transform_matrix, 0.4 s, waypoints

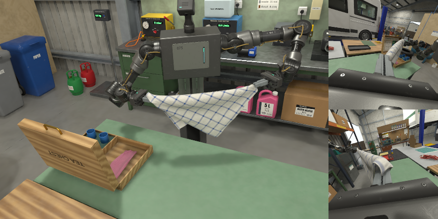R 437 -220 399, 48 88 2, 88 -48 0, 2. L 418 314 438, 43 -90 -2, -90 -43 0, 2. Base. Camera 1679 -68 1102, -85 -7 -52, -2 100 -9
right matrix: -0.007 0.878 0.478 0.437 -0.016 -0.478 0.878 -0.220 1.000 -0.001 0.017 0.399; gripper: 0.002
left matrix: 0.007 -0.904 0.428 0.418 -0.023 -0.428 -0.903 0.314 1.000 -0.004 -0.024 0.438; gripper: 0.002
base: 0.000 0.000 0.000

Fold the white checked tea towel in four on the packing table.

right matrix: -0.011 0.906 0.424 0.424 -0.025 -0.424 0.905 -0.238 1.000 0.000 0.027 0.421; gripper: 0.000
left matrix: 0.008 -0.903 0.429 0.410 -0.020 -0.429 -0.903 0.333 1.000 -0.002 -0.022 0.421; gripper: 0.000
base: 0.000 0.000 0.001
